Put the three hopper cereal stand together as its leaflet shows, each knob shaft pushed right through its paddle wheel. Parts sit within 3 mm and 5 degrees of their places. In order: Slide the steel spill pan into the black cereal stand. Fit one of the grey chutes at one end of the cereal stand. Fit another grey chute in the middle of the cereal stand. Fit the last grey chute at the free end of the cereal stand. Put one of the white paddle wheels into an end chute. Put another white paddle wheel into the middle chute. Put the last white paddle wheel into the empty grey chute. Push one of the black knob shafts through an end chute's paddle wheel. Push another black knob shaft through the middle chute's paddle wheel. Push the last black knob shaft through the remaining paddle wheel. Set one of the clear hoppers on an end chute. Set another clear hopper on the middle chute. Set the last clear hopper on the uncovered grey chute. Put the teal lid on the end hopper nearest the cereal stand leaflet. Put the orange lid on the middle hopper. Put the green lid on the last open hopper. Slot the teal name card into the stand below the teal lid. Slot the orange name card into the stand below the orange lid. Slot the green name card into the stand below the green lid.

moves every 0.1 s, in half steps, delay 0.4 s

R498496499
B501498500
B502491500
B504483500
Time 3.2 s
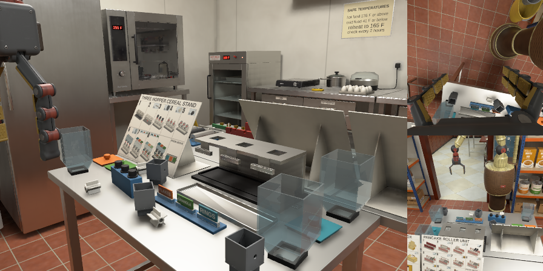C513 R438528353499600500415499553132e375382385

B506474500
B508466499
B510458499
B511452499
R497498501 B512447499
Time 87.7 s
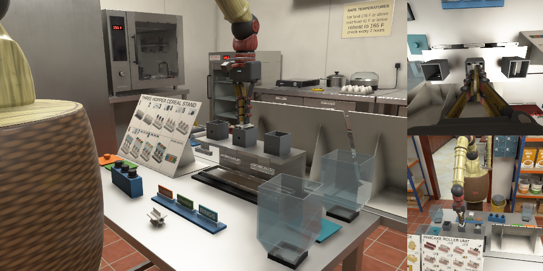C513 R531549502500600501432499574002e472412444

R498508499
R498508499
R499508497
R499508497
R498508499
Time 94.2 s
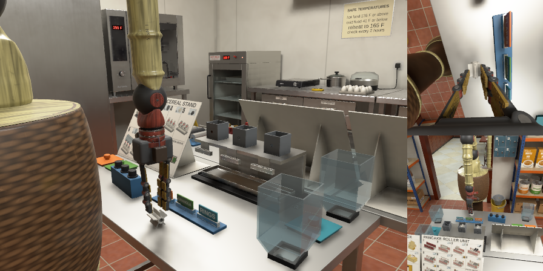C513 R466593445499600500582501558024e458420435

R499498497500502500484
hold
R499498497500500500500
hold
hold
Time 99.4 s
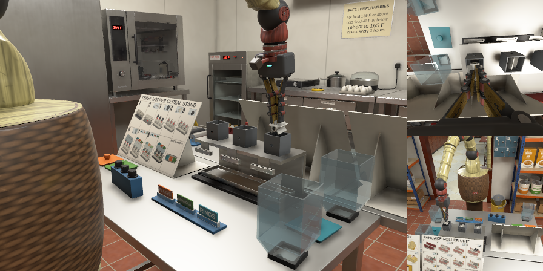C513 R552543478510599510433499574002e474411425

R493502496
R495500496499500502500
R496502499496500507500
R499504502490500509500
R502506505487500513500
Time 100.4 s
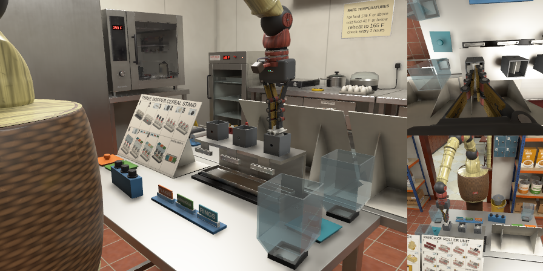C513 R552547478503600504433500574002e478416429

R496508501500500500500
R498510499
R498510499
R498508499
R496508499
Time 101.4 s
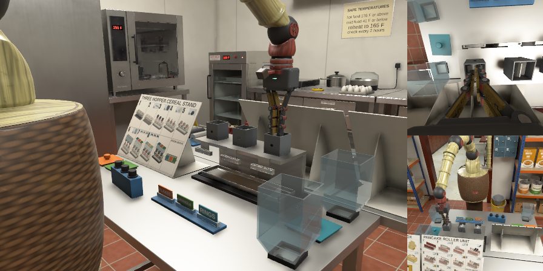C513 R553553479498600499433500574002e482423432

R496500499
hold
hold
R496500499499500502510
R496500499499500502507
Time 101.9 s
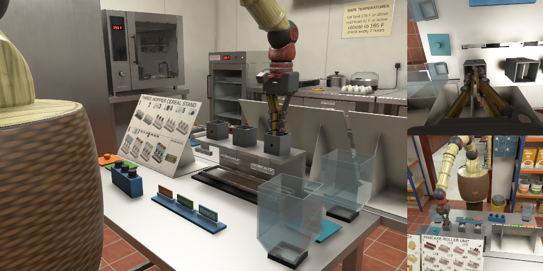C513 R553556479498600499433500574002e482424432

hold
hold
hold
hold
R496494501
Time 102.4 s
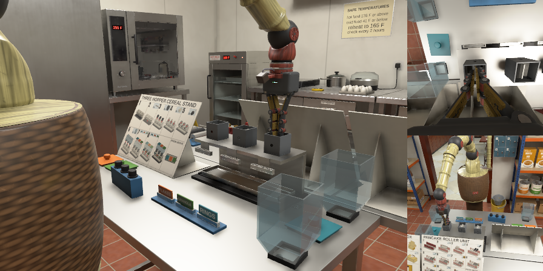C513 R553556479498600499433499574002e483425432

hold
hold
hold
R498486499
R498474499
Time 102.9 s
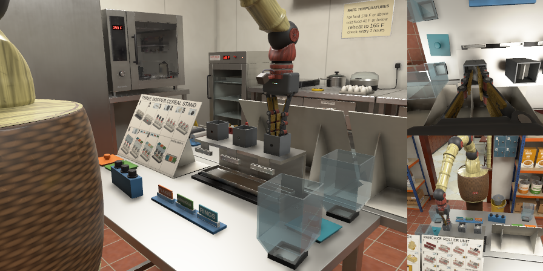C513 R553556479497600499433499574013e483425432

R496458499501500498500
R492448497501500498531
R480448504504506501500
R461460510508512503500
R433480517513520506500
R409492526518528510500
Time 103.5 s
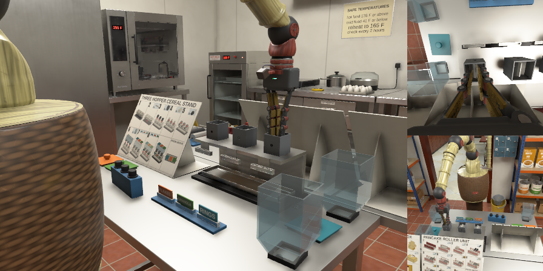C513 R553552479498600499433499574013e481422431

R395502530518532515500
R393506529518532517500
R394512527517530518500
R395518528516530520500
R395524528515528524500
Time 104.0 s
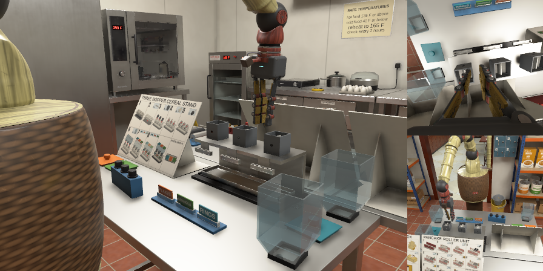C513 R540545483495600508444490582026e474412429

R395526528514526526500
R395526528512526527500
R395528528509524529500
R395528528508522532500
R394530527505522534500
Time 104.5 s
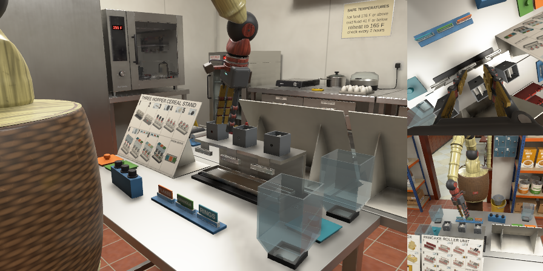C513 R513549490484596525472472592044e466408428

R396528526504520533500
R395528528503518535500
R396528526500516536500
R394528525496516537500
R396526526493514538500
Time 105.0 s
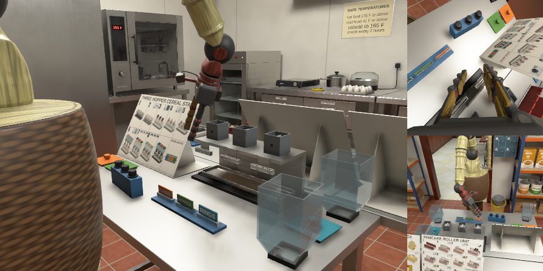C513 R487557498467587536501462592044e462412431

R396528526491512539500
R396528526488510540500
R396528526486510540500
R399528525485508539500
R404526522483506537500
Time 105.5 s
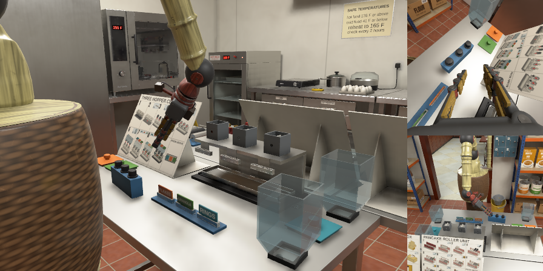C513 R460564505448575540525469592044e461420439

R425518517486504529500
R446512509489502520500
R475504504494502511500
hold
R501496496
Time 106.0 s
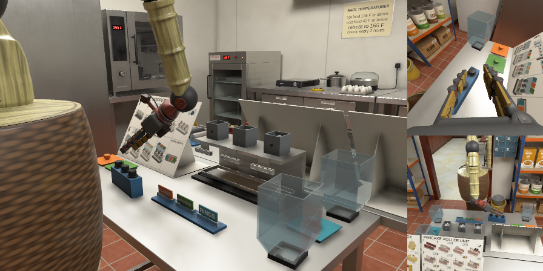C513 R434572512428559535539493592044e458435453

hold
hold
hold
hold
hold
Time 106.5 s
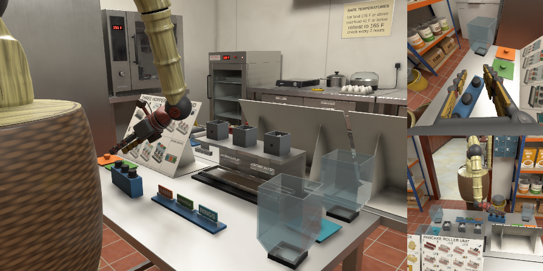C513 R427574514423554533541502591044e457439456

R501496496
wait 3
R501504498502500501500
R500510500502500501495
R500520500502500501500
R499524502
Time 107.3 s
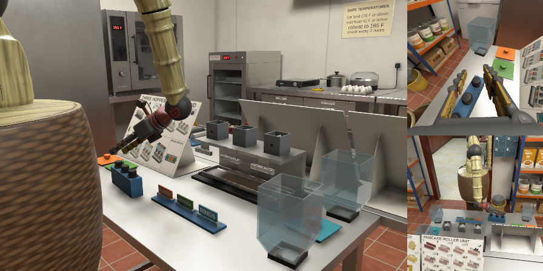C513 R427574514423554533541502591044e457439456

R499528497
R501526498503500499500
R501520498
R501514498
hold
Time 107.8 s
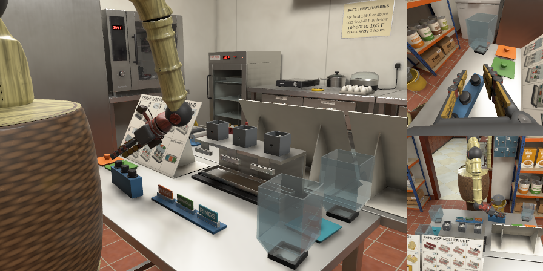C513 R427579514423554534540501591040e458444458

hold
hold
R499496496500500500476
hold
hold
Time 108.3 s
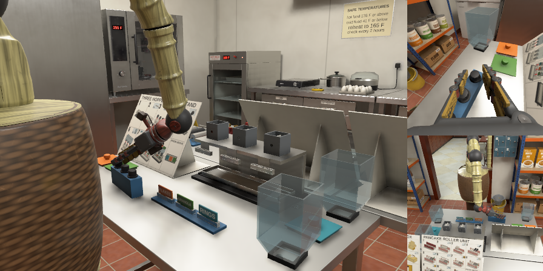C513 R427584515423554534540500592039e459449459

hold
hold
hold
hold
hold
hold
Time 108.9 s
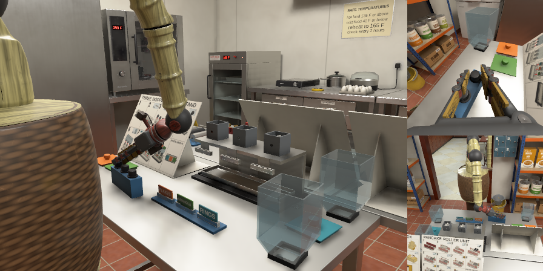C513 R427584514423554534540500591027e459449459

hold
R501486498
R501474498
R501454498
R499440496
R501430498
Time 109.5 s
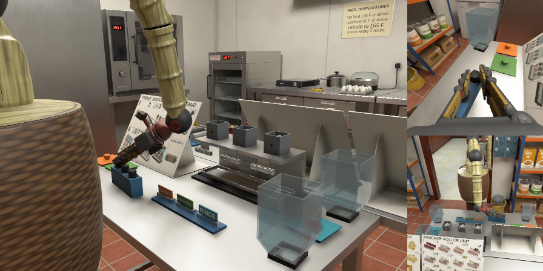C513 R427584514423554534540500591024e459449459

R501430496
R503434497501498498500
R508440494504498493500
R522456491511494480500
R535472484515490467500
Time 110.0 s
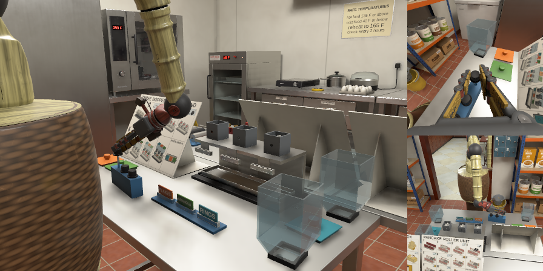C513 R427571514423554534541500591024e457438456

R546484482517488457500
R553490482517484451500
R553496480515482448500
R555496481512480447500
R555496481508478446500
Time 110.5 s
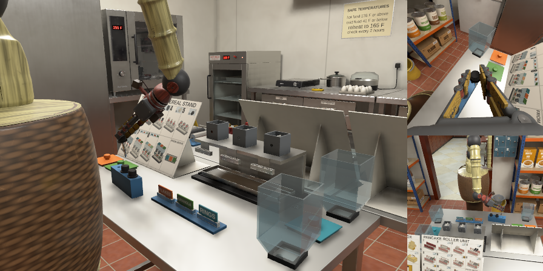C513 R432560512432564536535485592024e453423449

R555496481505476447500
R554498478501474448500
R556498477497472448500
R558496479494472449500
R558496479494472449500e480480504
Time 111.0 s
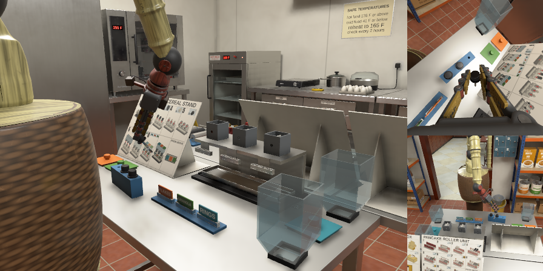C513 R446559508460585535506464593024e446410440

R558494479496472450500e478486501
R556494479502470450500e484488499
R555494481507470449500
R555494481509472450500
R555496481506474451500
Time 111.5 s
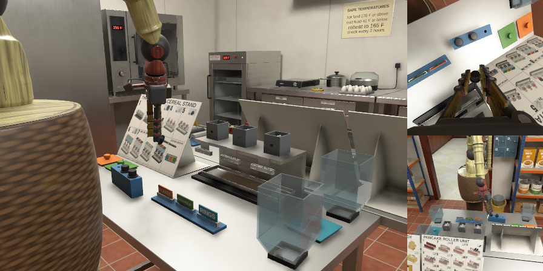C513 R461560503494596527468472591024e439403437

R554496483503476453500
R551502494500482462500
R544506507498488474500
R534506512
R524504510502498494500
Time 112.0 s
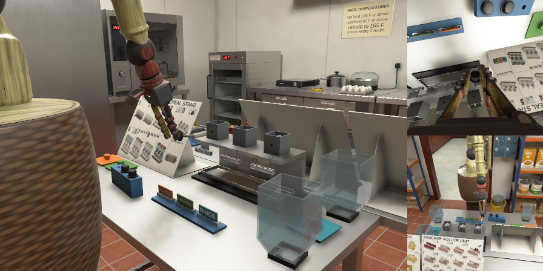C513 R475558498527590534438489577024e436400436

R511500504
R503500499
R499496497500500500500
hold
R501498498
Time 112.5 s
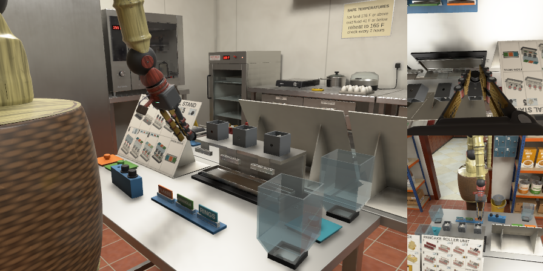C513 R484560501538585537431500572024e440403442

hold
R504496499
R506496502
R507496504
R509496505
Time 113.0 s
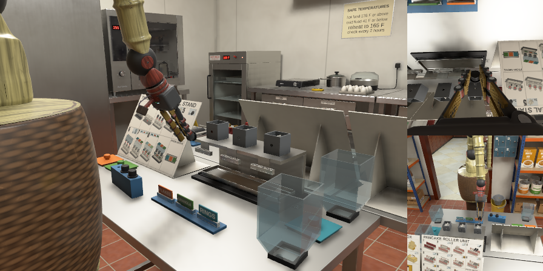C513 R484560501538585537431500572024e440403443

R511494506
R509496505
R509496505500502500500
R509496503
R509496503
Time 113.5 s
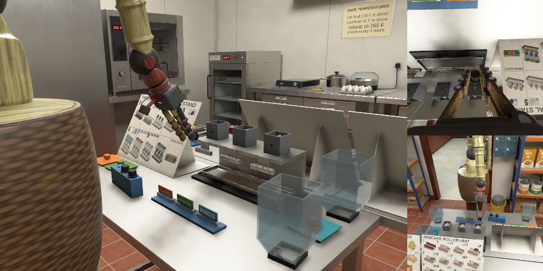C513 R486560502538585537431500572024e441403443

R509496503
R509496505
R509496505
R509496505
R509496505
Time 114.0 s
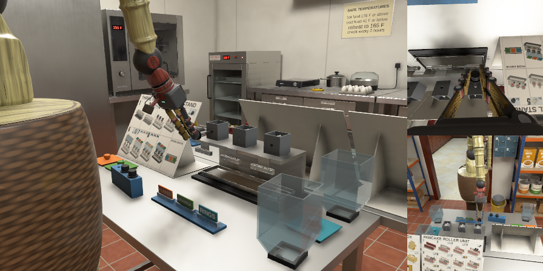C513 R488560504538585536431500573024e442404444

R509498505
R509498503
R509496503
R509496505
R509496505
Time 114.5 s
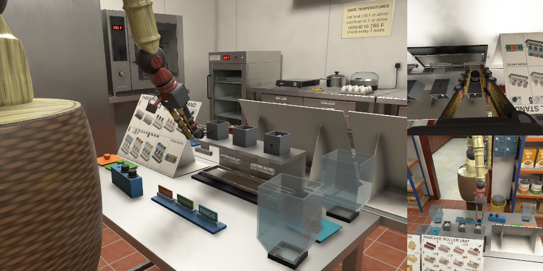C513 R490560506538585536432500573024e443404445

R509496505
R509496505
R509498505
R509498503
R509496503
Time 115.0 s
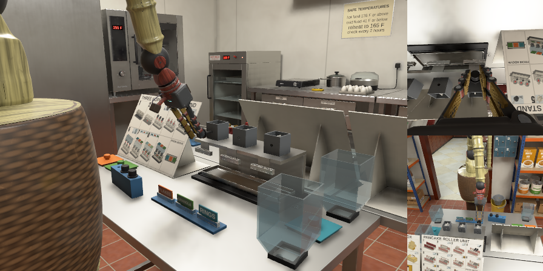C513 R493560508538585536432500573024e444405446

R509496505
R509496505
R509496505
R509496503
R509498503
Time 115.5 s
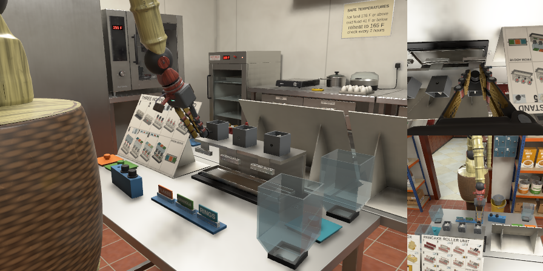C513 R495560510538585536432500573024e445406447

R509498505
R509496505
R509496505
R509496503
R509496503
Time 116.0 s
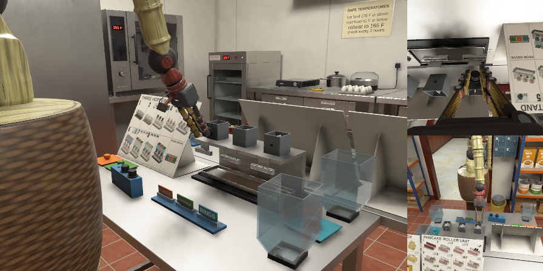C513 R497560512538585536431500573024e447406448

R508496503
R508496503
hold
hold
hold
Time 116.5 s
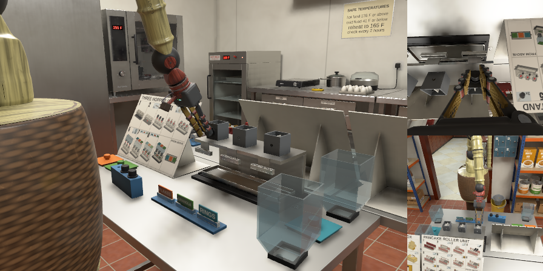C513 R499560514538585536432500573024e448407449

R503498499500500500518
hold
hold
hold
hold
